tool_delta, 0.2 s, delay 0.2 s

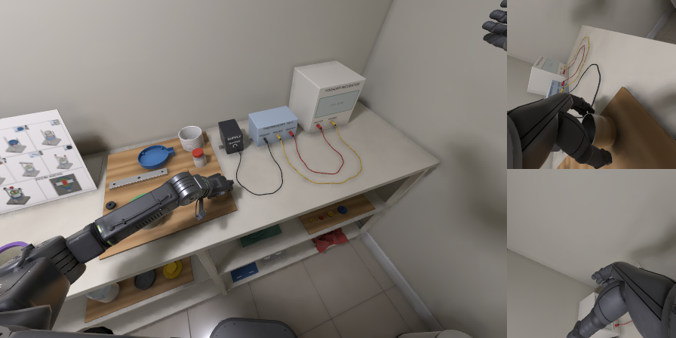R 335 50 370, -24 0 97, 92 33 23, 81, tips 13 -10 103, 18 89 104, 3 90 105, -11 90 102, -24 88 86. L -121 593 407, -17 92 35, -86 3 -51, 62, tips 13 -2 104, 20 -77 105, 5 -77 105, -8 -34 55, -18 -33 50. Base. Camera 1494, 0 75 66, 100 0 0

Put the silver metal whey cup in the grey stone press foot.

R500500500500500500500 L500500500500500500473t500485500i500515500m500515500r500500500l500500500 B500500500
